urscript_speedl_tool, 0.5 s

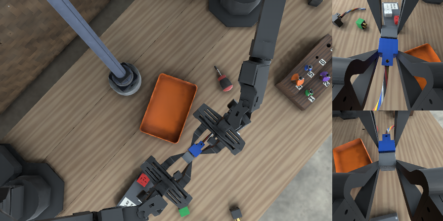R 38 756 -55, 55 63 55, 70 2 -72, 27. L 77 760 -17, -51 70 -50, -71 -2 70, 29. Camera 1678, -2 99 11, 100 2 0

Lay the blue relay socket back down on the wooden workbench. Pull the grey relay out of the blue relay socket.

speedl(in_tool([0.002, 0.000, -0.005, 0.13, 0.01, -0.09]), a=5) # right
rq_move(190) # right
speedl(in_tool([0.003, 0.004, -0.003, -0.04, 0.01, 0.04]), a=5) # left
rq_move(182) # left
